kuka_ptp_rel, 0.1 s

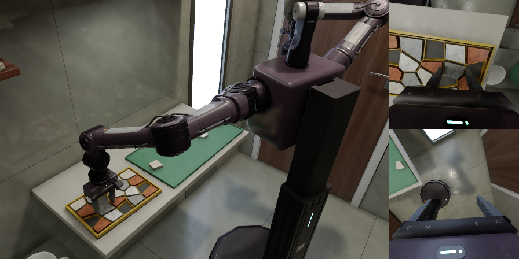R joints 7 132 6 123 -75 42 128, 355 -364 313, 0 0 -100, 0 -100 0, 110. L joints 75 107 -98 83 -68 7 85, 234 660 43, 0 0 -100, -30 95 0, 56. Torso joints 754. Base. Camera -572 862 908, 67 -48 -56, -56 -82 3

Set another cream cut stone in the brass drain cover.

R: PTP_REL {A1 -0.05, A2 0.02, A3 0.03, A4 -0.02, A5 0.02, A6 0.00, A7 0.02}
L: PTP_REL {A1 -0.15, A2 0.24, A3 0.76, A4 1.41, A5 -0.56, A6 -0.45, A7 -1.24}
